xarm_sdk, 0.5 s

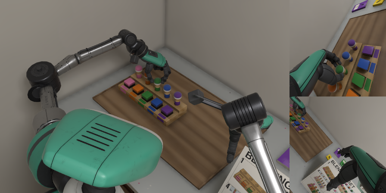R 418 -112 360, 0 -1 -100, 91 42 0, 96, tips 15 -12 123, 21 106 124, 4 106 125, -13 107 122, -28 104 102. L 569 430 102, 1 -1 -100, -87 50 -1, 27, tips 15 -27 125, 24 -68 126, 6 -69 126, -10 -41 61, -22 -39 55. Base. Camera -60 -443 1009, 40 61 -68, 83 -56 -2
right.set_servo_cartesian([417.9, -112.1, 360.4, -179.9, 0.4, 114.6])
right.set_gripper_position(850)
right.move_thumb(14.9, -12.0, 123.1)
right.move_index(21.1, 105.6, 124.2)
right.move_middle(3.9, 106.3, 125.3)
right.move_ring(-12.5, 106.7, 121.6)
right.move_little(-28.1, 104.4, 102.2)
left.set_servo_cartesian([568.9, 429.7, 101.6, -179.2, -0.4, -120.0])
left.set_gripper_position(235)
left.move_thumb(15.1, -26.6, 124.5)
left.move_index(24.3, -67.7, 125.8)
left.move_middle(5.9, -68.8, 125.7)
left.move_ring(-9.8, -40.6, 61.1)
left.move_little(-21.5, -39.5, 55.4)
base.move(0.0, 0.0, 0.0)

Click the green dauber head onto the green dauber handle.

right.set_servo_cartesian([418.1, -112.1, 360.1, -179.9, 0.4, 114.6])
left.set_servo_cartesian([567.6, 437.7, 134.5, -179.3, -0.4, -121.0])
left.set_gripper_position(463)
left.move_thumb(15.0, -12.9, 124.5)
left.move_index(23.5, -80.2, 125.8)
left.move_middle(6.0, -81.5, 125.7)
left.move_ring(-9.8, -40.6, 63.2)
left.move_little(-20.5, -38.6, 57.7)
base.move(-0.1, 0.0, 0.0)
